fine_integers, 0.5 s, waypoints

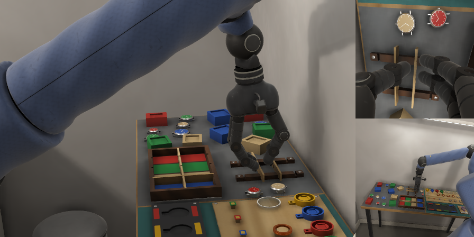R 720 -233 50, 10 -7 -99, -82 57 -12, 12, tips 0 -18 176, 15 16 178, -15 16 178. Base. Camera -157 -1076 550, 58 75 -32, 78 -62 -5
71975,-23290,5041,-14279,27267,-1615,1164,0,-1783,17618,1517,1634,17784,-1517,1627,17831,0,0,0

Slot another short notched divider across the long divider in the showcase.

71994,-23293,2866,-14268,27273,-1614,1123,0,-1791,17615,1517,1551,17770,-1517,1693,17828,-26,-28,10
